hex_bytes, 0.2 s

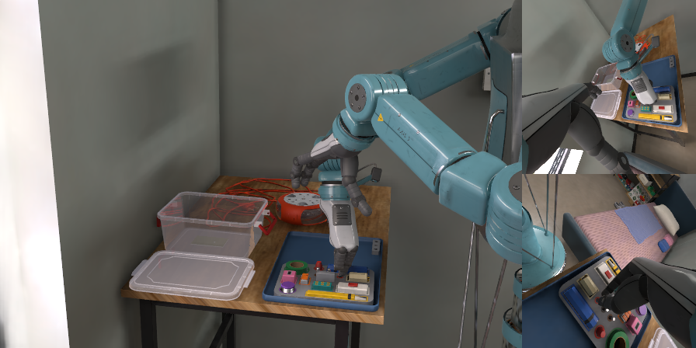R 158 556 1173, -2 95 32, 5 32 -95, 0, tips 15 38 124, 16 54 126, 7 45 65. L 118 374 1030, 0 100 0, 56 0 -83, 96, tips 15 36 106, 21 -129 107, 4 -130 108. Base. Camera 598, 0 30 95, 100 -1 0

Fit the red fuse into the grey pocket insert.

8027EE81168B80A7FBFFF800800800800800800800800800800800800800800800000800800800800800800800800800800800800
